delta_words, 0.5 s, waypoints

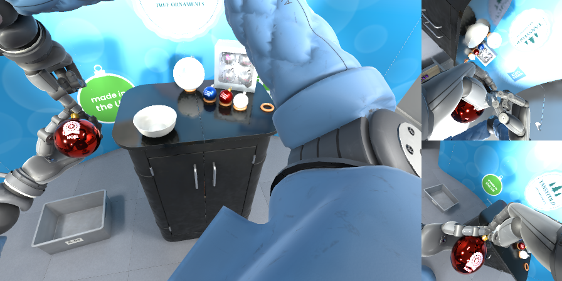R -276 244 349, 18 98 -3, -43 11 90, 0, tips 12 42 122, 24 49 123, 6 45 65, -14 43 58. L -286 258 342, 38 -81 45, -41 -58 -70, 3, tips 17 -41 120, 25 -59 122, 6 -62 123, -15 -74 120. Head -54 44. Camera 1472, 0 70 72, 100 0 0

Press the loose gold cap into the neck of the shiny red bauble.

R left 3 down 13 near 11 tipnear 1 ccw 1t505506498i499494497m500500499r500500499 L right 8 up 11 away 4 tipaway 1 open 7t501504502i500497501m500499500r500500500
